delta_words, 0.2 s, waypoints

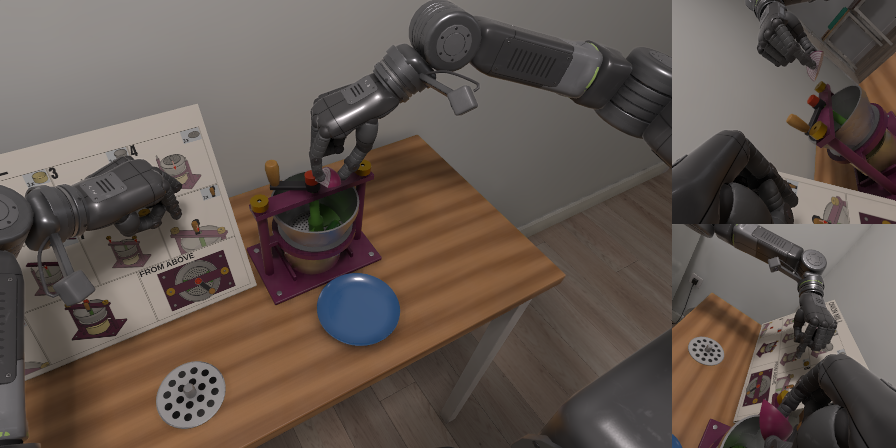R 4 418 467, -20 98 -6, -93 -20 -32, 8, tips 15 30 124, 15 62 125, 7 44 63, -10 43 56, -22 42 51. L -217 465 430, 18 87 46, -68 45 -58, 0, tips 21 -44 80, 18 -48 125, 7 -44 75, -10 -40 66, -22 -39 60. Base. Camera 666, 2 75 67, 100 -2 0

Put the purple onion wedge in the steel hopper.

R left 17 down 5 away 59 tipnear 8 cw 2 tipright 1 close 8t501507498i501493498m500500500r500500500l501500500 L right 0t500500500i500500500m500500500r500500500l500500500
